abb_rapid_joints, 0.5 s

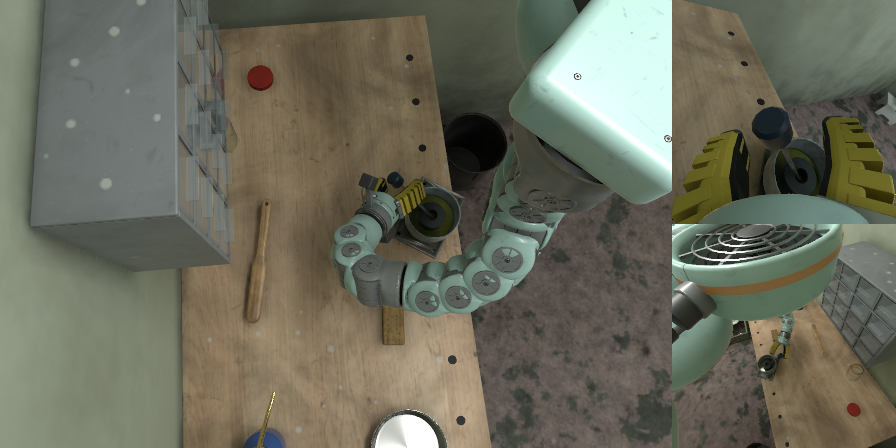R joints 70 -3 -24 19 -108 -35 -101, 233 -157 1037, -90 -8 -43, -33 77 55, 57. Torso joints 872. Camera 565 -49 1980, -20 -16 -97, -64 77 1
MoveAbsJ [69.9,-3.0,-24.3,19.5,-108.4,-34.6,-101.2], vmax, fine, tool0;
g_MoveTo 57.2;
Set_torso [871.9];

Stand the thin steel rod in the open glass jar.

MoveAbsJ [72.5,-2.5,-24.4,19.8,-106.5,-34.6,-105.8], vmax, fine, tool0;
g_MoveTo 40.3;
